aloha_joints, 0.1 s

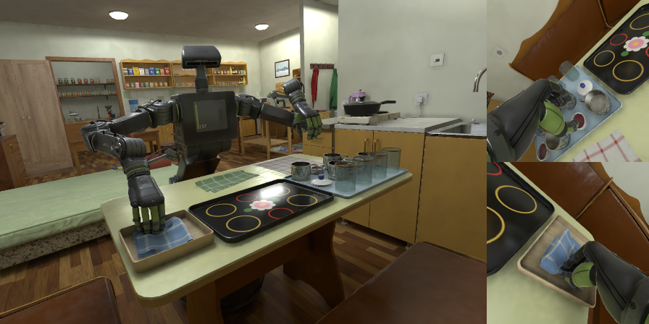R joints 69 60 -74 79 69 -50 18, 594 -386 22, 0 -1 -100, 100 8 0, 0, tips 15 40 125, 23 52 126, 5 52 126, -12 47 122, -28 48 109. L joints 54 51 -31 120 56 -100 40, 471 247 170, -1 0 -100, -100 8 1, 43, tips 14 -18 124, 21 -76 125, 4 -76 125, -12 -77 121, -28 -79 109. Torso joints 290. Base. Camera 1251 -476 328, -85 47 -23, 50 87 -7
[0.951, 0.882, -0.537, 2.102, 0.973, -1.748, 0.702, 0.45, 0.014, -0.018, 0.124, 0.021, -0.076, 0.125, 0.004, -0.076, 0.125, -0.012, -0.077, 0.121, -0.028, -0.079, 0.109, 1.199, 1.039, -1.287, 1.385, 1.197, -0.878, 0.316, 0.00, 0.015, 0.040, 0.125, 0.023, 0.052, 0.126, 0.005, 0.052, 0.126, -0.012, 0.047, 0.122, -0.028, 0.048, 0.109, 0.290, 0.000, 0.000, 0.000]

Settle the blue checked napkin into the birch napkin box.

[0.951, 0.882, -0.537, 2.102, 0.973, -1.748, 0.702, 0.45, 0.015, -0.018, 0.124, 0.021, -0.076, 0.125, 0.004, -0.076, 0.125, -0.012, -0.077, 0.121, -0.028, -0.079, 0.109, 1.201, 1.040, -1.285, 1.389, 1.197, -0.879, 0.318, 0.00, 0.017, 0.061, 0.117, 0.020, 0.040, 0.121, 0.005, 0.046, 0.124, -0.012, 0.047, 0.122, -0.028, 0.048, 0.109, 0.290, 0.000, 0.000, 0.000]
